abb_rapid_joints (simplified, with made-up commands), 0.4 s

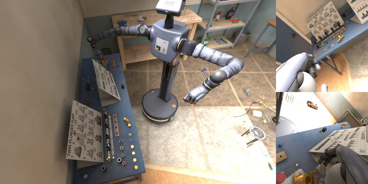R joints 30 74 -28 51 112 -97 -111, 396 -605 961, 1 1 -100, 16 99 1, 31, tips 15 24 124, 24 70 125, 6 70 125, -10 41 63, -21 39 58. L joints 110 100 -94 109 104 -71 -19, 419 459 1154, 0 0 -100, -88 48 0, 23, tips 17 -21 106, 16 -73 108, 6 -44 74, -10 -40 66, -21 -39 60. Torso joints 773. Base. Camera 998 564 1860, -45 -45 -77, -68 73 -4
T_ROB_R: MoveAbsJ [29.8,73.8,-27.5,51.1,112.1,-97.0,-110.9], v10, fine, tool0;
T_ROB_R: g_MoveTo 30.6;
T_ROB_R: Set_thumb [15.1,24.0,124.1];
T_ROB_R: Set_index [24.3,69.8,125.1];
T_ROB_R: Set_middle [5.9,69.5,124.6];
T_ROB_R: Set_ring [-9.7,40.8,63.5];
T_ROB_R: Set_little [-21.5,39.0,57.8];
T_ROB_L: MoveAbsJ [110.3,99.6,-93.7,108.9,104.0,-71.2,-19.0], v10, fine, tool0;
T_ROB_L: g_MoveTo 22.8;
T_ROB_L: Set_thumb [16.8,-20.6,106.3];
T_ROB_L: Set_index [16.4,-73.2,107.9];
T_ROB_L: Set_middle [6.4,-43.7,73.8];
T_ROB_L: Set_ring [-9.8,-40.4,66.0];
T_ROB_L: Set_little [-21.1,-38.8,59.9];
Set_torso [772.8];
Set_base [0.0,0.0,0.0];

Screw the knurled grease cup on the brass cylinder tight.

T_ROB_R: MoveAbsJ [46.0,65.7,-34.5,41.0,94.9,-113.4,-132.9], v200, fine, tool0;
T_ROB_R: g_MoveTo 30.9;
T_ROB_R: Set_thumb [15.1,23.8,124.1];
T_ROB_R: Set_index [24.1,69.2,124.8];
T_ROB_R: Set_ring [-9.7,39.8,65.8];
T_ROB_R: Set_little [-21.5,39.0,59.5];
T_ROB_L: MoveAbsJ [110.3,99.6,-93.7,109.0,104.0,-71.2,-18.9], v10, fine, tool0;
T_ROB_L: g_MoveTo 22.9;
T_ROB_L: Set_thumb [16.9,-20.7,106.3];
T_ROB_L: Set_index [16.3,-72.7,107.6];
T_ROB_L: Set_ring [-9.8,-40.4,65.7];
T_ROB_L: Set_little [-20.9,-38.7,59.9];
Set_base [0.0,-0.2,0.0];
